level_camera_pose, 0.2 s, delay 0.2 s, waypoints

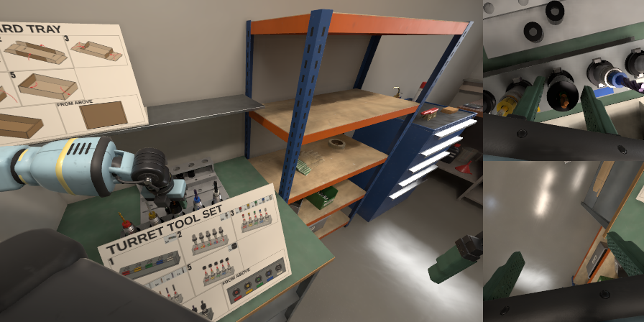R 360 301 85, -1 100 0, -87 -1 50, 110. L -220 453 378, 0 97 26, 100 0 0, 49. Base. Camera 603, 0 58 81, 100 0 0
R590575271499600500413499550110 L445613344500597526600500500049 B500500500

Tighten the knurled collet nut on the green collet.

R590575271499600501413499550110 L445604344497597523599500514049
